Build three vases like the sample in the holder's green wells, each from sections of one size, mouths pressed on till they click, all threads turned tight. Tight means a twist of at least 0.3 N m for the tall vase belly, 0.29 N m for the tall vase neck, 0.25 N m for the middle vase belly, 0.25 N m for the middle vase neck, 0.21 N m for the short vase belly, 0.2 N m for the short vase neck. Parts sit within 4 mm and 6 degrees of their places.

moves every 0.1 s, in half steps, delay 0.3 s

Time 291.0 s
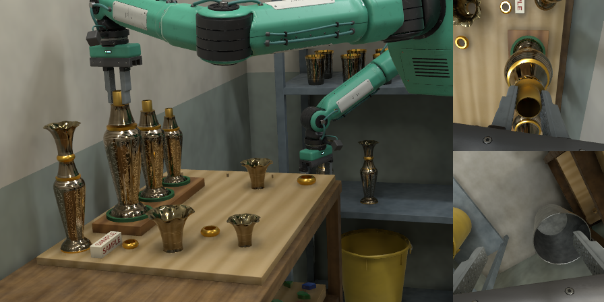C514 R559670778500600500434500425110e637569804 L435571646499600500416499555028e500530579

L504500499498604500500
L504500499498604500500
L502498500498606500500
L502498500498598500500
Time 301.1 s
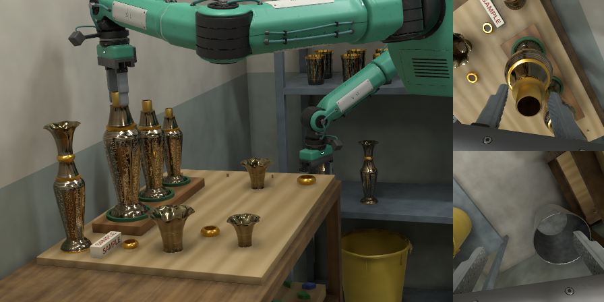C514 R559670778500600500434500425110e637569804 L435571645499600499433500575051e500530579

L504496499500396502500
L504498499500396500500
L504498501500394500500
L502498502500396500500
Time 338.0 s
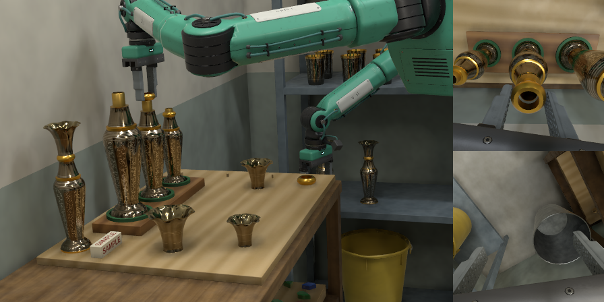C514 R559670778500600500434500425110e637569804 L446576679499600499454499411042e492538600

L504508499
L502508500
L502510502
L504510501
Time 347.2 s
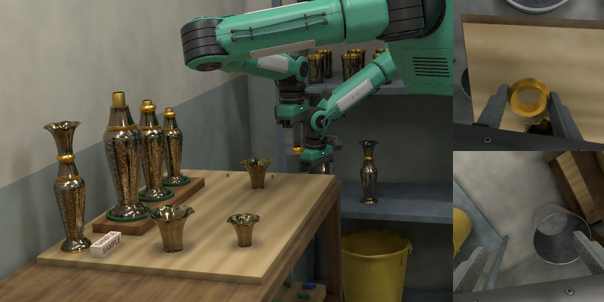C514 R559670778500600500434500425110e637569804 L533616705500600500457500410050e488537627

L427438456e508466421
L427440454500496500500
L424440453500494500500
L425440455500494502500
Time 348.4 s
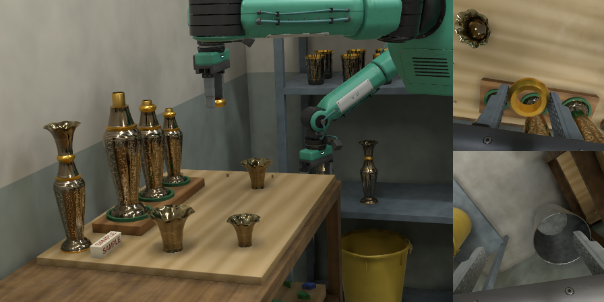C514 R559670778500600500434500425110e637569804 L483578675500600500469500405050e498522583

L420452452498494502500
L418452452e505486493
L418454450500496502500
L416460450500494502500
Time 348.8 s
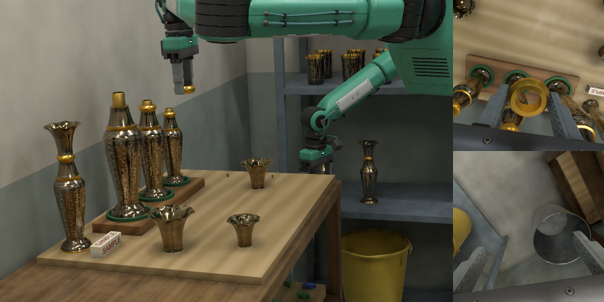C514 R559670778500600500434500425110e637569804 L466568664500600499473499404050e500521579

L413466449498494502500
L418478452498494502500
L427494456
L445508467
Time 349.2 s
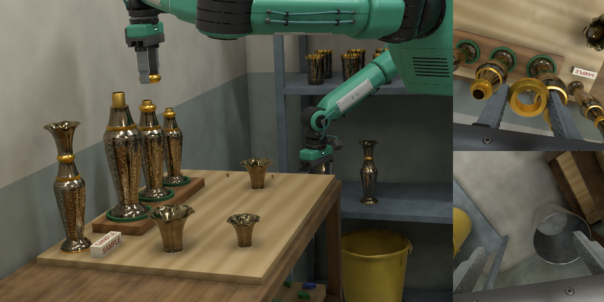C514 R559670778500600500434500425110e637569804 L447560653500600500476500403050e500519578

L470518481
L488518492
hold
hold
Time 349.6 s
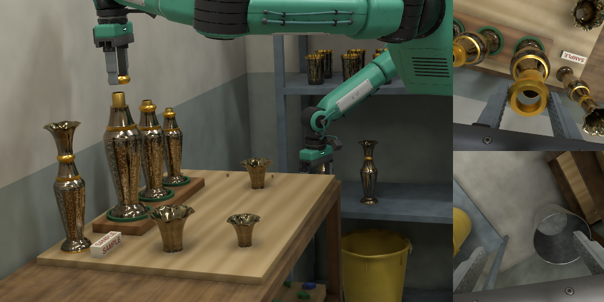C514 R559670778500600500434500425110e637569804 L435560646500600499478499402050e500519580

hold
L504498501
hold
L505498503
hold
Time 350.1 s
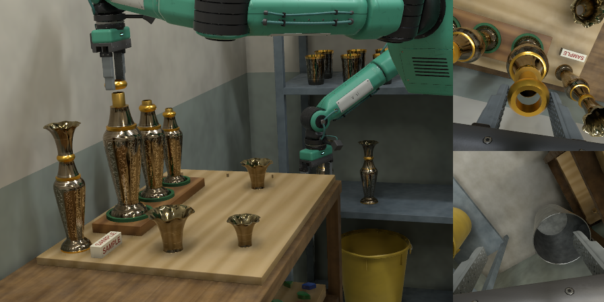C514 R559670778500600500434500425110e637569804 L434562645499600499478499402050e500520580

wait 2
L506496499
L508498499
L508500499
L506504499
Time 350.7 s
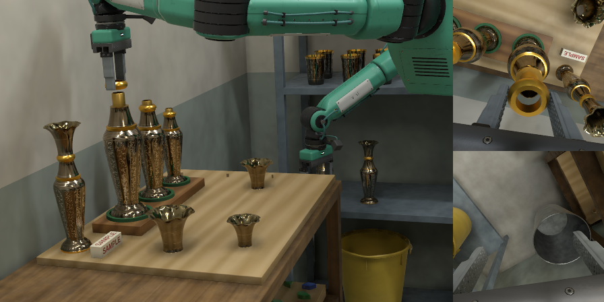C514 R559670778500600500434500425110e637569804 L434562646499600499478499402050e499520580

L504508499
L504510499
L504508499
L504508499
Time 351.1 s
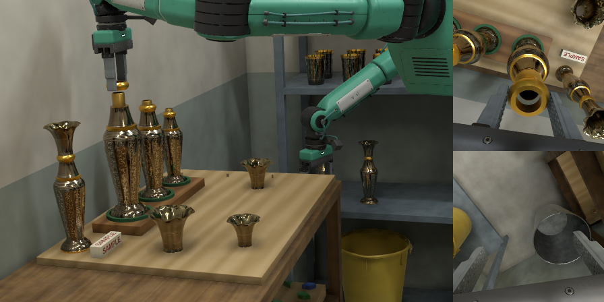C514 R559670778500600500434500425110e637569804 L435563645499600499478499402050e500520579

L504508499
L504508501e499494504
L504508501
L504506501
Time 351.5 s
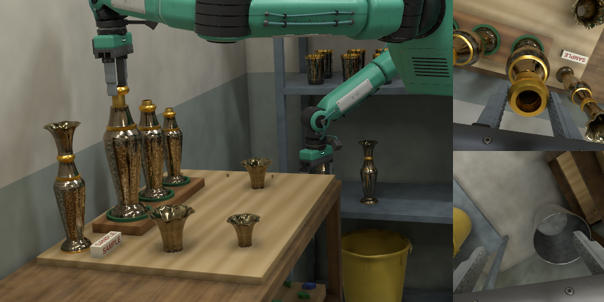C514 R559670778500600500434500425110e637569804 L435566645499600499478499402050e500521579

L504508499
L504510499
L504510499
L504508499
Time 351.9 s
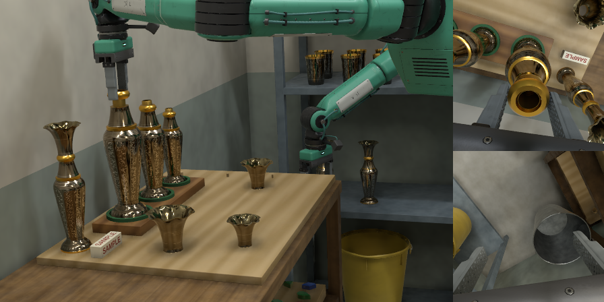C514 R559670778500600500434500425110e637569804 L435568645499600499478499402050e500521579

L504508499
L504508501
L504508501
L504508499
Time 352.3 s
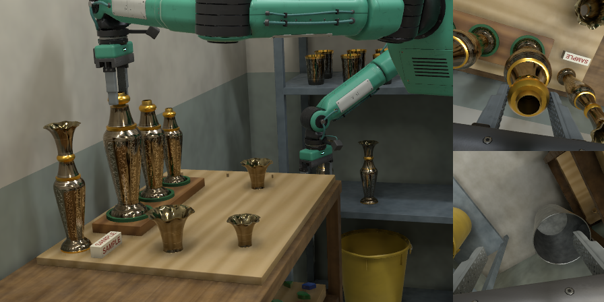C514 R559670778500600500434500425110e637569804 L435571645499600499478499402050e500521579

L504496499
hold
hold
hold
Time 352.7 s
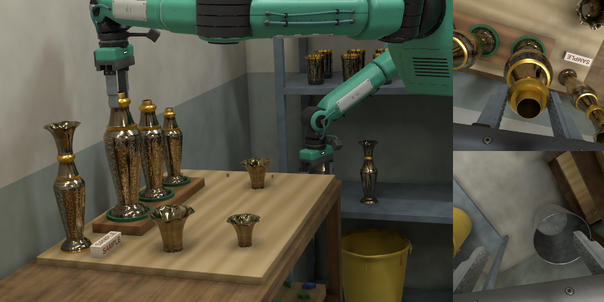C514 R560670778500600500434500425110e637569804 L435572645499600499478499402050e500522578

hold
hold
L504498499500500500537
hold
hold
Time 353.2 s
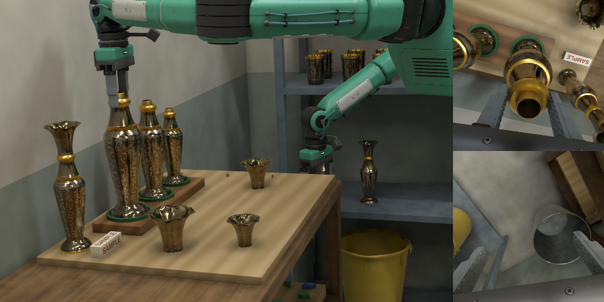C514 R559670778500600500434500425110e637569804 L435572645499600499478499402050e500522579

hold
L502492500
L502480502
L504466501
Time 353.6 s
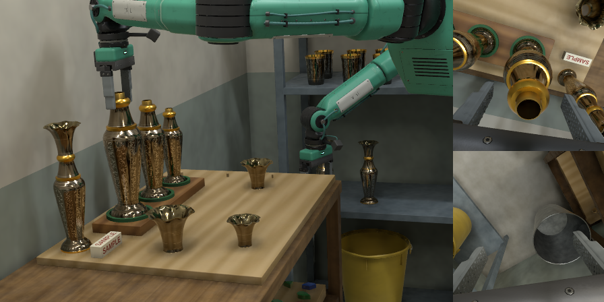C514 R559670778500600500434500425110e637569804 L435572645499600499478499402087e500522578

L504450499
L511444496
L528460487
L544482474
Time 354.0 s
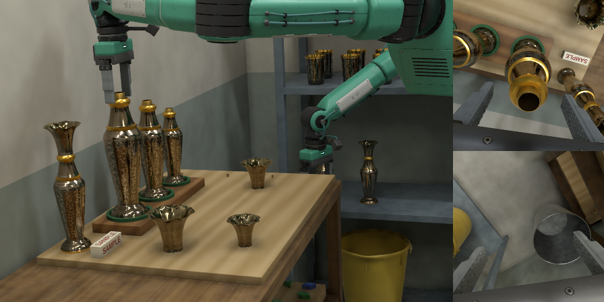C514 R559670778500600500434500425110e637569804 L435566645499600499478499402087e500521579

L562506458
L575524452500502500500
L580538451
L579546453502504498500
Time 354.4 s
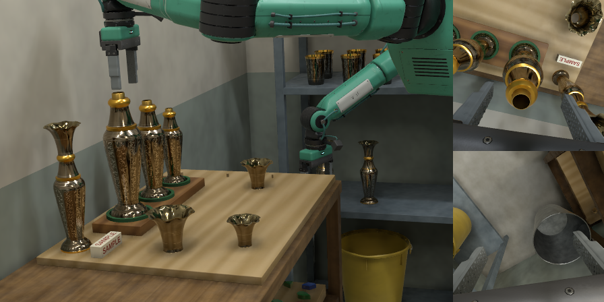C514 R559670778500600500434500425110e637569804 L443562640499600499478499402087e505522571

L577552453
L577556453500502498500
L575556454500502500500
L575558456500504500500e560520450
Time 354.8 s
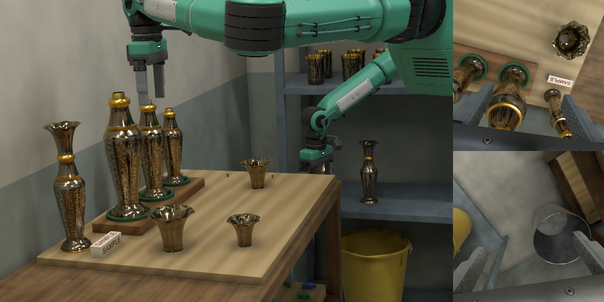C514 R559670778500600500434500425110e637569804 L459572630499600500476500403087e516527556

L573560456e561520454
L571560457500502500500e562516458
L571560457502504500500e562508462
L571564457e565506464
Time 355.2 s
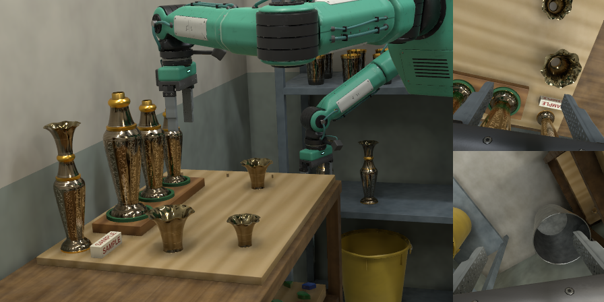C514 R559670778500600500434500425110e637569804 L473584621499600499474499404087e526530547

L567566457500502498500e559508469
L564568462500502498500e554506474
L561574465500504500500
L552576470
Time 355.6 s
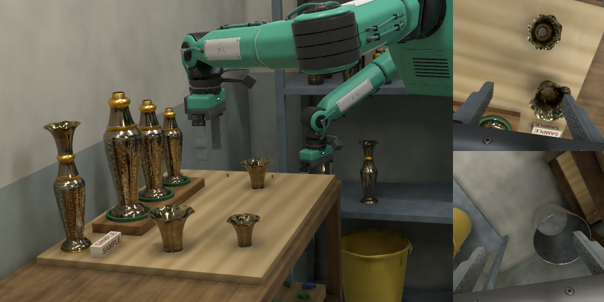C514 R559670778500600500434500425110e637569804 L489599611499600500472499404087e544533536

L539574479
L524566487e498500500
L511550494
L504530497502502500500
